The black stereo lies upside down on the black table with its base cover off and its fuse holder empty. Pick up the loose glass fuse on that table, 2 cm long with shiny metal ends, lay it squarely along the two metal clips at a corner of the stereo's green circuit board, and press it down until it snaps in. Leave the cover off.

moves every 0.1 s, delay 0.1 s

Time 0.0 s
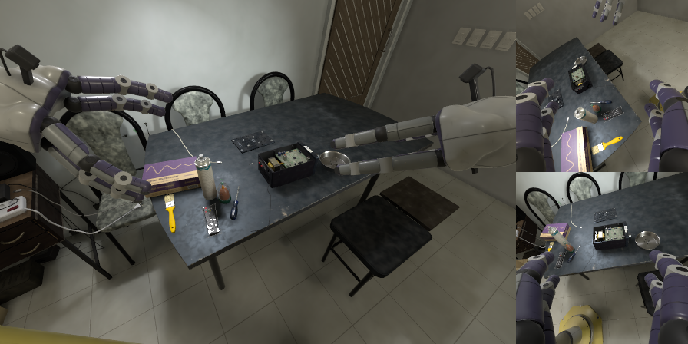C542 R575576353457565562589519542202t529383735i529616735m471616735r471384735e709574259 L442564345578557524503535407202t529617735i529383734m471383734r471617734e304600284

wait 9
L501500501499500500500t500499500i500501500m500501500r500499500
L505500507496499500500t500488500i500512500m500512500r500488500
L509499515492498500500i500512500m500512500r500488500
L515499525486497500500t500490500i500511500m500511500r500489500
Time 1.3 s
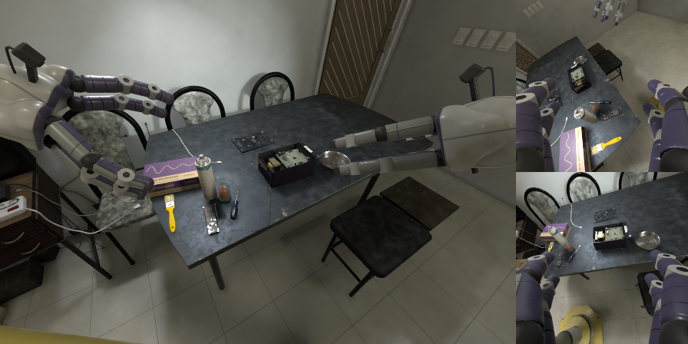C542 R575575353457565562589519542202t529383735i529616735m471616735r471384735e709574259 L443564347578558523504532405192t529609735i529391735m471391735r471609735e305599285

L520500532482495500500t500494500i500511500m500511500r500489500
L525502540479493500500t500495500i500511500m500511500r500489500
L528505544478491501500t500494500i500511500m500511500r500489500
L528507546477489503500t500493500i500511500m500511500r500489500
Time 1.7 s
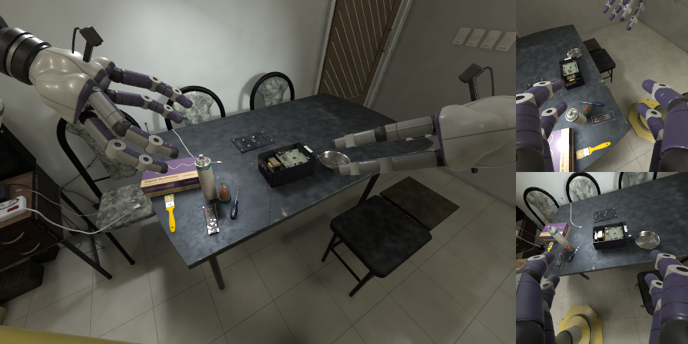C542 R575576353457565562589519542202t529383735i529616735m471616735r471384735e708574260 L452565360577563511511504401169t529600735i529405735m471405735r471595735e316597304

L528510547478488504500t500492500i500511500m500511500r500489500
L529512547479486505500t500492500i500511500m500511500r500489500
L529516547480485506500t500492500i500511500m500511500r500489500
L528519547482483507500t500491500i500511500m500511500r500488500
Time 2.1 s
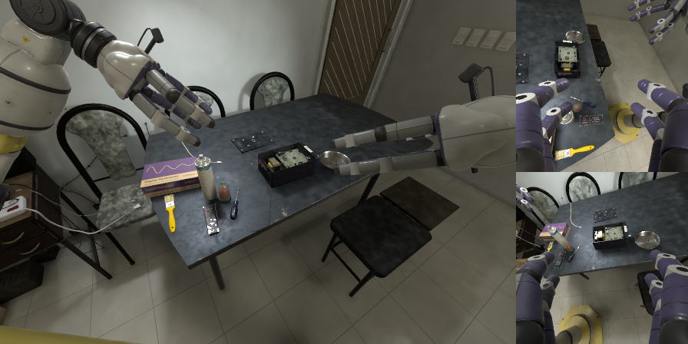C542 R575576353457565562589519542202t529383735i529616735m471616735r471384735e708574260 L463569379572570499527470408145t529589735i529419735m471419735r471581735e334592323

L526522548483482508500t500491500i500512500m500512500r500488500
L525524547485481508500t500491500i500512500m500512500r500488500
L524527547486480509500t500490500i500512500m500512500r500488500
L523530547488479510500t500490500i500512500m500512500r500488500
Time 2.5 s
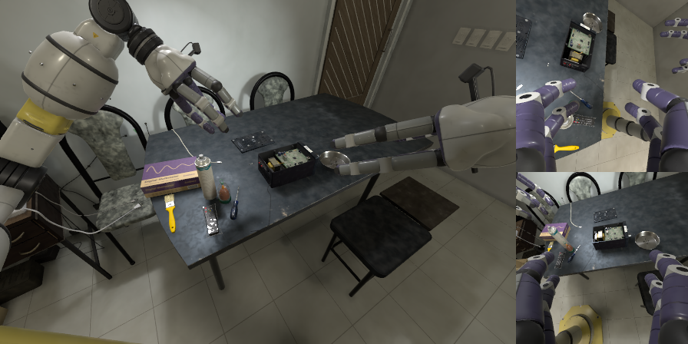C542 R575576353457565562589519542202t529383735i529616735m471616735r471384735e709574260 L474579399564577494551451429118t529578735i529433735m471433735r471566735e351586336

L521531545490478511500t500490500i500512500m500512500r500488500
L519535545492476511500t500489500i500512500m500512500r500488500
L518537544495475511500t500489500i500512493m500512493r500488493
L514541544497474511500t500488500i500512485m500512485r500488485
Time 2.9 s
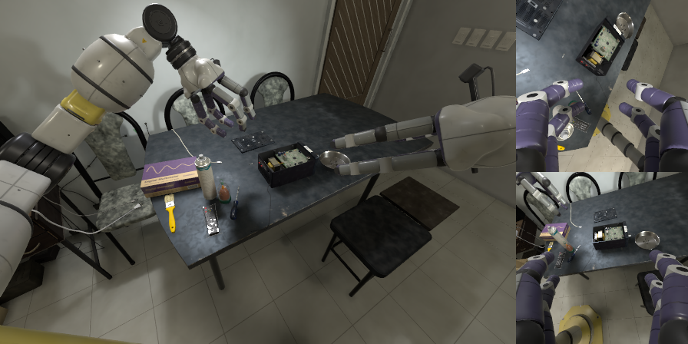C542 R575576353457565562589519542202t529383735i529616735m471616735r471384735e708574260 L481593418553585496576450458090t529564735i529448735m471448735r471552734e366580345

L512541542500475511500t500488500i500513478m500513478r500487478
L509544541503474510500t500488493i500511483m500511483r500489483
L506545538506474509500t500488485i500510491m500510491r500490491
L502547536509474508500t500489481i500509498m500509498r500491498
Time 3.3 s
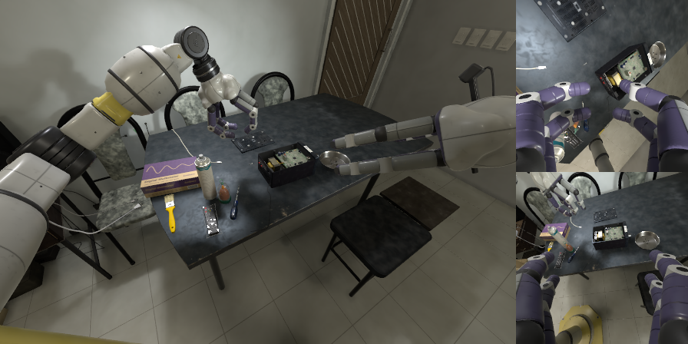C542 R575576353457565562589519542202t529383735i529616735m471616735r471384735e708574259 L485611435539592508592462489056t529547730i529466711m471466711r471534711e377578349

L500549534512475507500t500487484i500505500m500505500r500495500
L498545528513478506500t500490491i500505500m500505500r500495500
L496539522513483504500t500492496
L496528516512488502500t500493499r500498500
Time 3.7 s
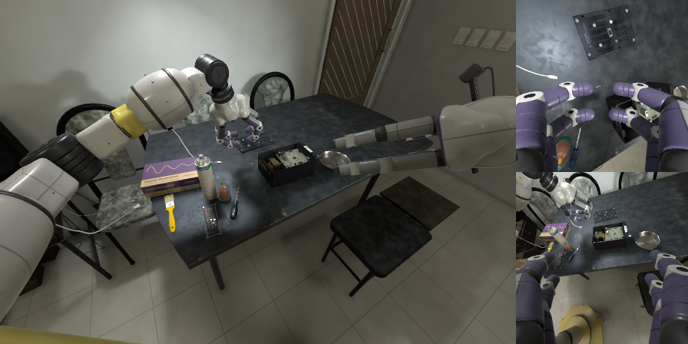C542 R575576352457565562589519542202t529383735i529616735m471616735r471384735e709574259 L484629449522593530594472517033t529532712i529473711m471473711r471527711e381583349

L496524511510491501500t500496499i500502499m500502499r500498499
L497517507507494500500t500494497i500507496m500507496r500493496
L498511504505496500500t500499499i500503499m500503499r500497499
L498505502i500498501m500498501r500502501
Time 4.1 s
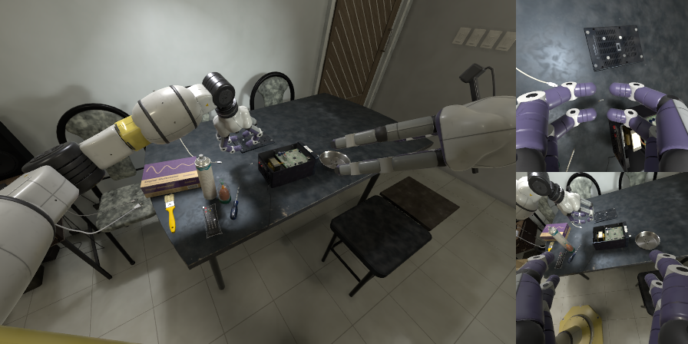C542 R575576352457565562589519542202t529383735i529616735m471616735r471384735e709574259 L483638455516589543592471525021t529524709i529478708m471478708r471522708e379588348

Lt500501501
hold
hold
L502507504495499502500
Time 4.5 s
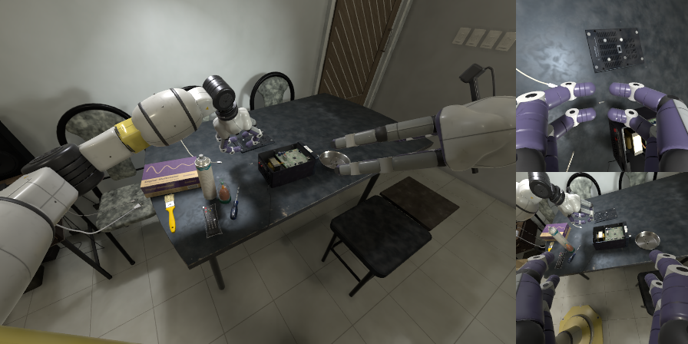C542 R575576353457565562589519542202t529383735i529616735m471616735r471384735e709574259 L482639455515588544592471526025t529525710i529475710m471475710r471525710e378590347

L504516508490497503500
L507524512486496505500
L507528513484495507500
L508526511486495507500
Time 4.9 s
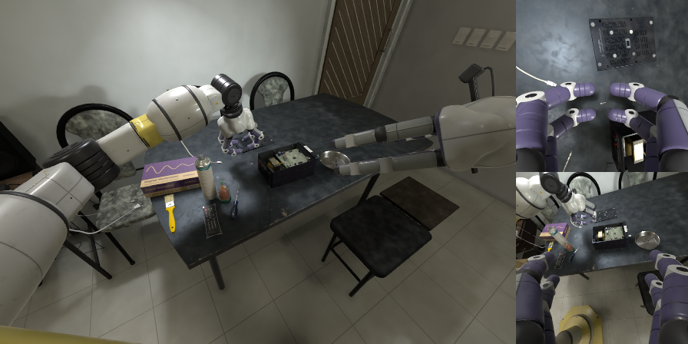C542 R575576353457565562589519542202t529383735i529616735m471616735r471384735e709574259 L484647458510595530592480533025t529525710i529475710m471475710r471525710e389588350

L508525508488495506500
L507525506490495506500
L507524504492496506500
L508523500494497506500
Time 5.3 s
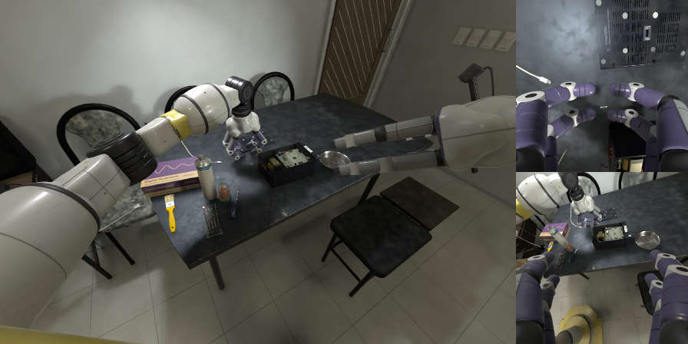C542 R575576353457565562589519542202t529383735i529616735m471616735r471384735e709574260 L486657460502599510591494541025t529525710i529475710m471475710r471525710e416583353

L506518498497498505500
L503509498
L501503500
hold
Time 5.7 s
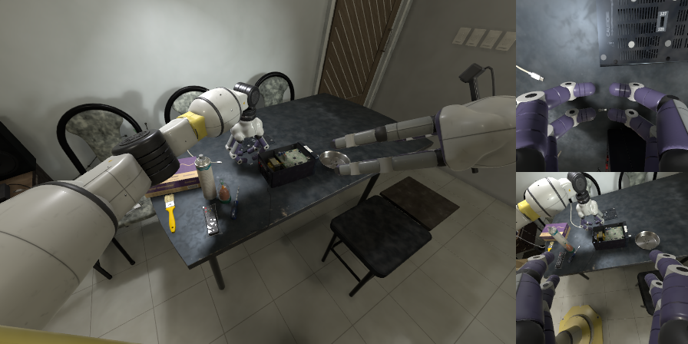C542 R575576353457565562589519542202t529383735i529616735m471616735r471384735e708574259 L488664459498600505590500544025t529525710i529475710m471475710r471525710e432581352

hold
L500500500
hold
hold
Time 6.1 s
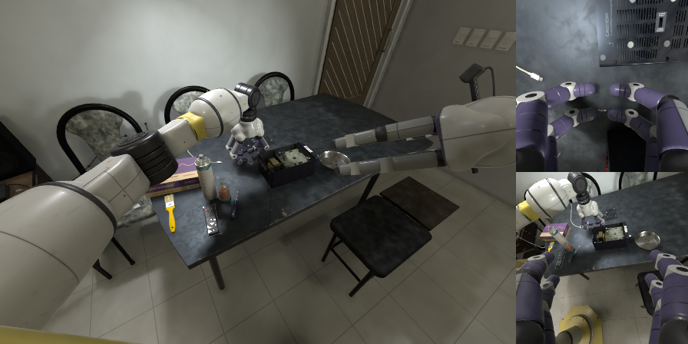C542 R575575353457565562589519542202t529383735i529616735m471616735r471384735e709574259 L488664459497600506590500544025t529525710i529475710m471475710r471525710e431582352

hold
L500501500500498500500
L500503499500497500500
L500505498500497500500
L500505498500497500500
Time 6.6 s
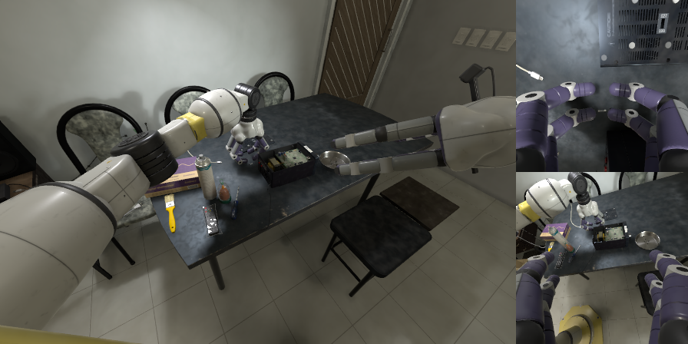C542 R575576353457565562589519542202t529383735i529616735m471616735r471384735e709574259 L488665459497600506589500546025t529525710i529475710m471475710r471525710e431582352

L501504498
L502503497
L502503498
L501503498
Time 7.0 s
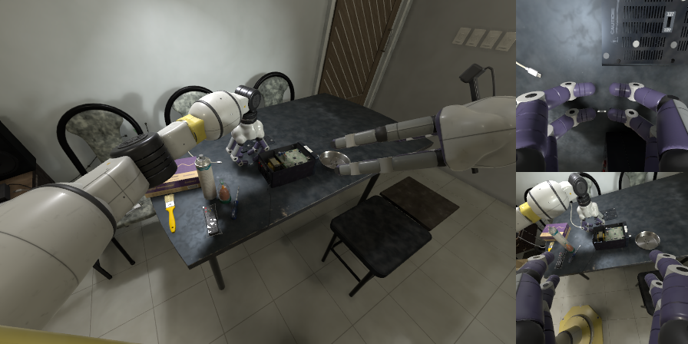C542 R575576353457565562589519542202t529383735i529616735m471616735r471384735e709574259 L488666458497600506588500548025t529525710i529475710m471475710r471525710e430584352

L501502498500500499500
L500502499
L500502499
L501502499
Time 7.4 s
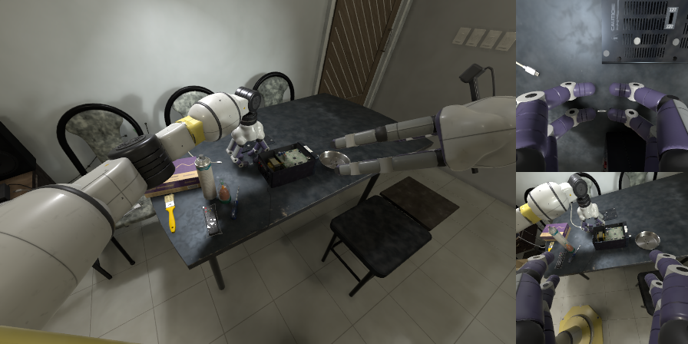C542 R575575353457565562589519542202t529383735i529616735m471616735r471384735e709574259 L488667458497600506588499548025t529525710i529475710m471475710r471525710e428585352

L501502498
L500502499
L500502499
hold
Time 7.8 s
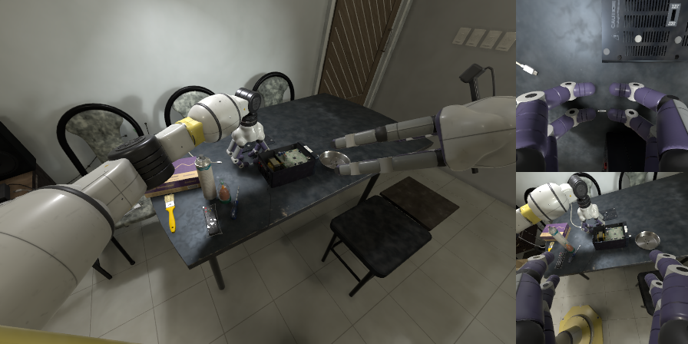C542 R575575353457565562589519542202t529383735i529616735m471616735r471384735e709574259 L489668457497600506588499548025t529525710i529475710m471475710r471525710e428585352

Lm500499501
L500500500r500501501
hold
hold
Lm500499501
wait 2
Lt500495500i500504500m500504500r500495500
Lm500505500
Li500504500r500495500
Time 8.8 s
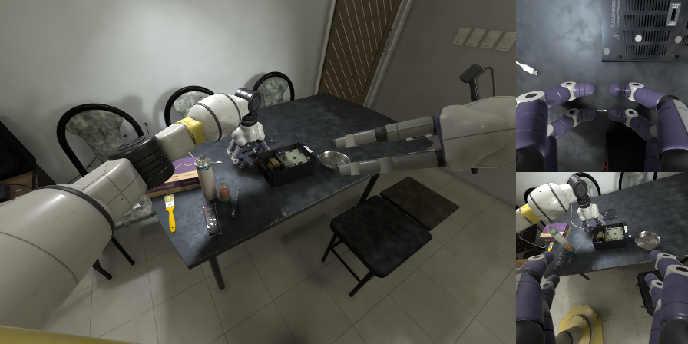C542 R575576353457565562589519542202t529383735i529616735m471616735r471384735e709574259 L489668457498600506588499548023t529524710i529475710m471475710r471525711e428585352

L500501501t500497500i500504500m500505500r500495500
Li500504500
Lt500497500i500504500m500500501r500500501
Lt500501500i500501499m500502499r500498499
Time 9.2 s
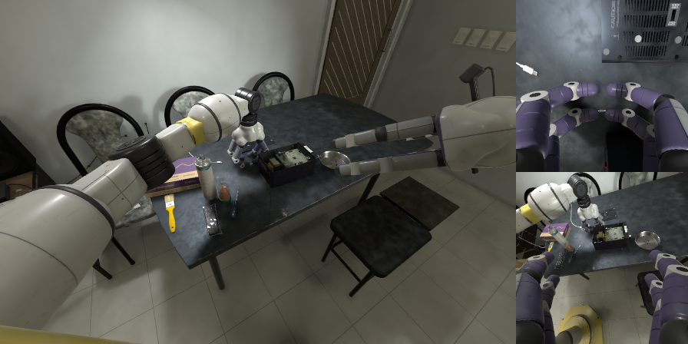C542 R575576353457565562589519542202t529383735i529616735m471616735r471384735e709574259 L489668457498600506588499548012t529519710i529481710m471480710r471519711e428585352

Lt500500499i500502499m500504498r500496498
L500501500i500501499
L500498500i500501499
L499494500
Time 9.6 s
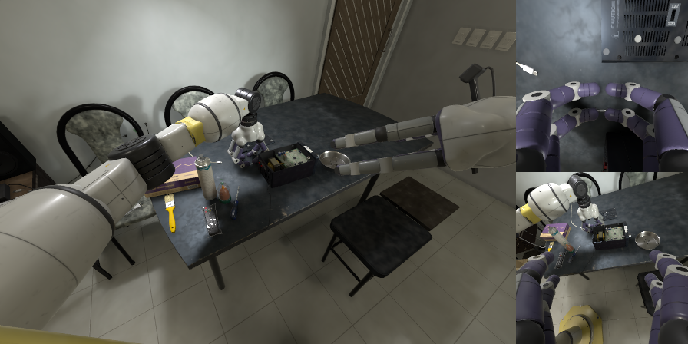C542 R575576353457565562589519542202t529383735i529616735m471616735r471384735e709574259 L489668457498600506588499548009t529518709i529483709m471481710r471519710e428585352

L500489500
L500485500
L501479499501500500500
L501473499502500499500
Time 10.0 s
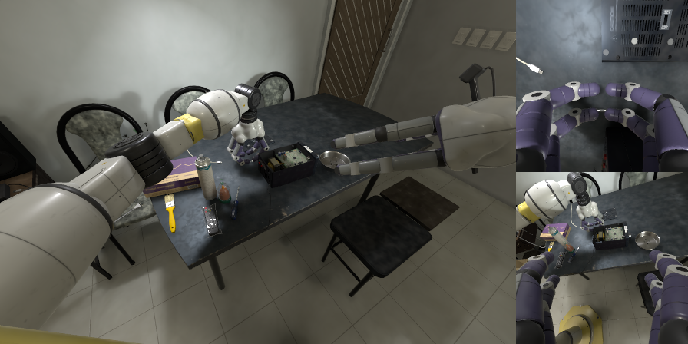C542 R575576353457565562589519542202t529383735i529616735m471616735r471384735e709574259 L489663457498600506588499548009t529518709i529484709m471481710r471519710e427583353

L503465497503500498500
L505459496505500497500
L509452493507500495500
L512450490509501493500
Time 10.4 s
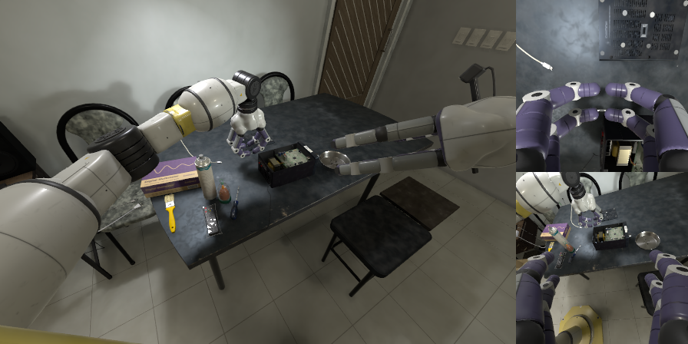C542 R575576352457565562589519542202t529383735i529616735m471616735r471384735e709574259 L490648456500599514588493548009t529518709i529484709m471481710r471519710e418580354

L518452487510502492500
L524456483510502492500e471499498
L533464478509502492500e484503499
L539473475506502494500
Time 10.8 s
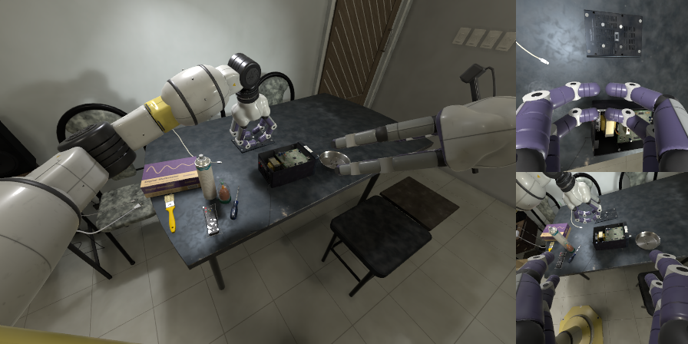C542 R575576353456565562589519542202t529383735i529616735m471616735r471384735e709574259 L499628451510595530587477544009t529518709i529484709m471481710r471519710e403577354

L545487473503502497500
L548497472500502500500
L548507472498501505500
L548512473497501509500
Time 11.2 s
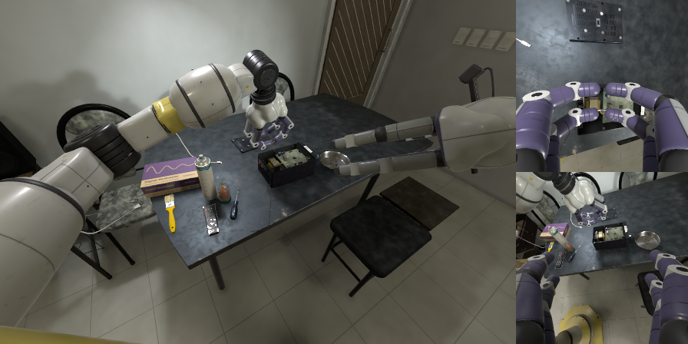C542 R575576353457565562589519542202t529383735i529616735m471616735r471384735e709574259 L517623440513593535587472541009t529518709i529484709m471481710r471519710e406578354

L541517478497500510500
L530520484498500509500
L517520490499500507500
L509516495500500504500
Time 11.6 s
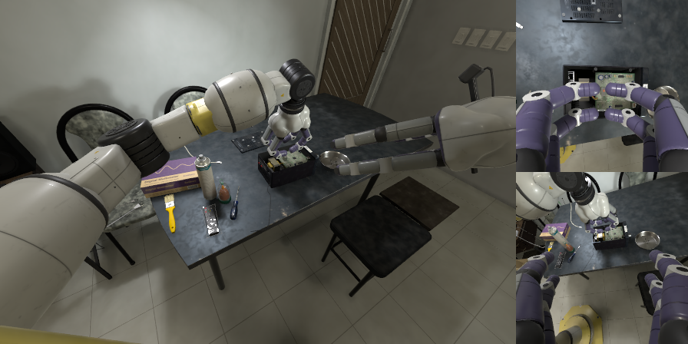C542 R575576353457565562589519542202t529383735i529616735m471616735r471384735e709574259 L532631432500595531590486542009t529518709i529484709m471481710r471519710e427575354

L503511498
L500507499
L500504500
hold
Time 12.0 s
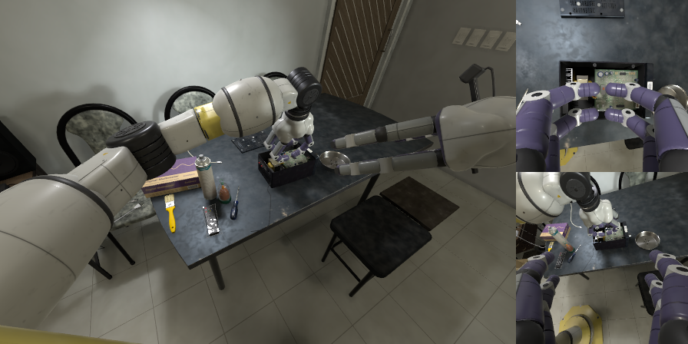C542 R575576352457565562589519542202t529383735i529616735m471616735r471384735e709574259 L533635431498595531590488542009t529518709i529484709m471481710r471519710e431576353

hold
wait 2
L501504500
L501508500
L501512500500501500500
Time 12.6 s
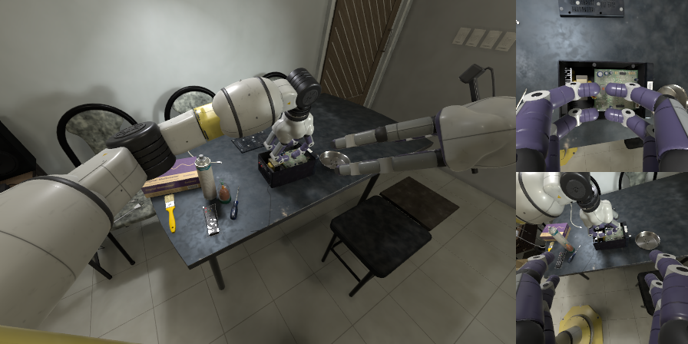C542 R575576353457565562589519542202t529383735i529616735m471616735r471384735e709574259 L533636431498595531590488541009t529518709i529484709m471481710r471519710e431577353

L501513500
L501513500
L500511500
L500509500
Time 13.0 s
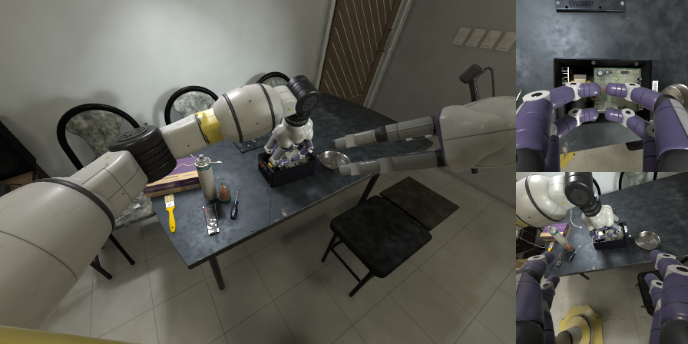C542 R575576353457565562589519542202t529383735i529616735m471616735r471384735e709574259 L534641431498595531591488541009t529518709i529484709m471481710r471519710e431579353

L500507500
L500505500
L500503500
hold
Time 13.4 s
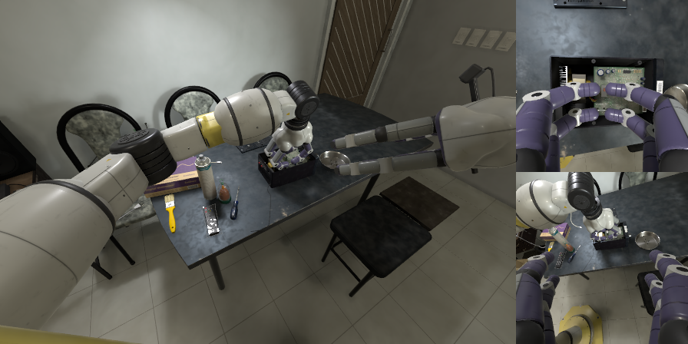C542 R575576353457565562589519542202t529383735i529616735m471616735r471384735e709574259 L534644431498595531591488541009t529518709i529484709m471481710r471519710e431581353

hold
hold
Lt500501500m500503499r500497498
Lt500502501i500498501m500501500r500499499
Lt500503501i500495502m500498500r500502500
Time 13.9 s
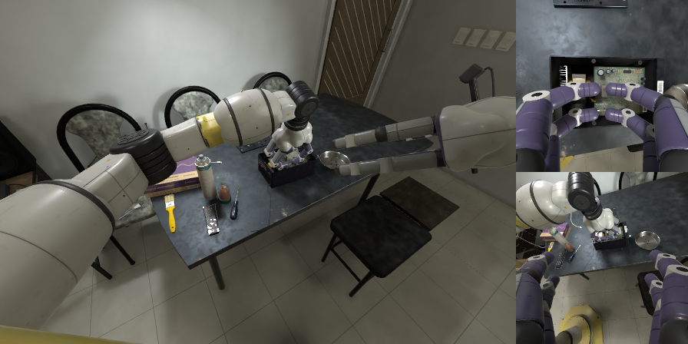C542 R575576353457565562589519542202t529383735i529616735m471616735r471384735e709574259 L534644431498595531591488541009t529519709i529484709m471481710r471519710e431581353

Li500495502m500497501r500503500
hold
Lm500497501
Lm500499500
